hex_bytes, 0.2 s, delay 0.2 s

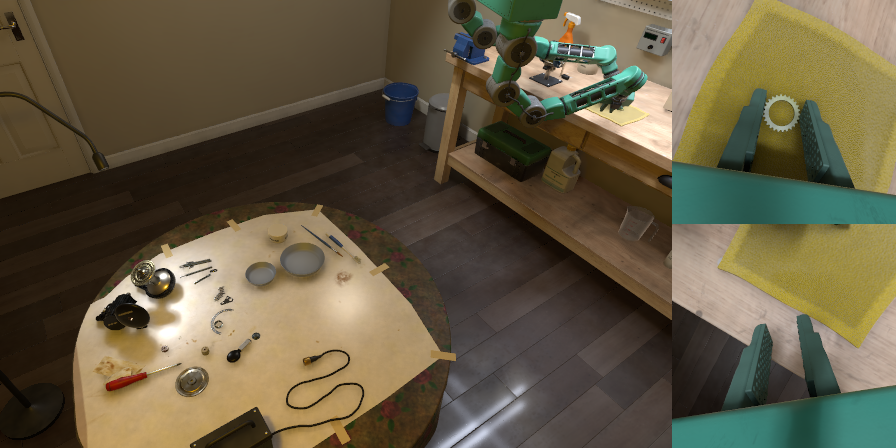R 1171 944 1800, 16 82 55, 96 0 -28, 26. L 1302 982 1894, 42 78 -46, -73 0 -68, 34. Base. Camera 1133, 0 67 75, 100 0 0

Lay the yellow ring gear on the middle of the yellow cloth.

800800800800800800BF68008008008008008008E0800800800
